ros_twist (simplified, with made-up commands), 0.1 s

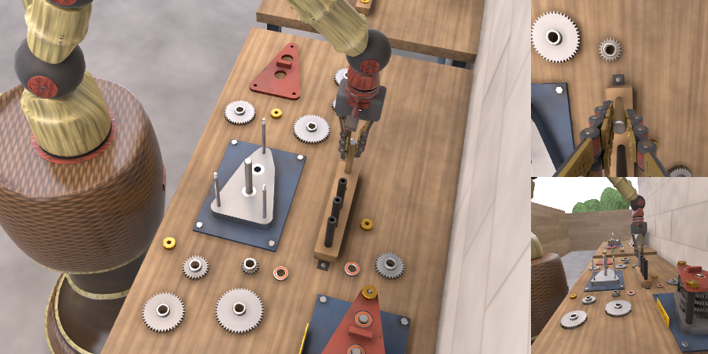R 630 -51 957, 0 0 -100, 94 -34 0, 15. Camera 385 -898 2018, 4 59 -80, 100 -6 0

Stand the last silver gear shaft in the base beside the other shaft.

twist: {linear: {x: 0.000, y: 0.000, z: 0.000}, angular: {x: 0.00, y: 0.00, z: 0.00}}
gripper: {position: 0.000}
